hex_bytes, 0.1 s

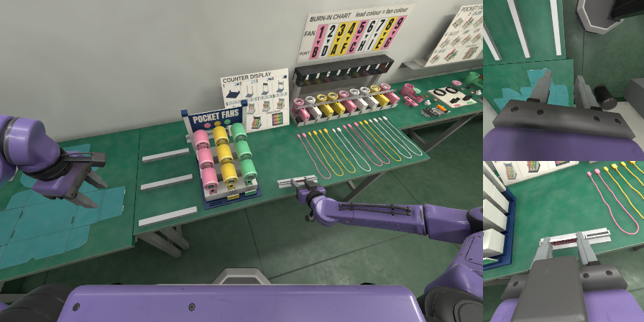R 248 691 386, -14 53 84, 99 0 17, 49. L -380 437 207, 0 100 0, 0 0 -100, 46. Base. Head 0 54. Camera 760, 0 81 58, 100 0 0

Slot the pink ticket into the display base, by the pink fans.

7B76EE7238087EA7FC96680080080080080080083D800800800800800
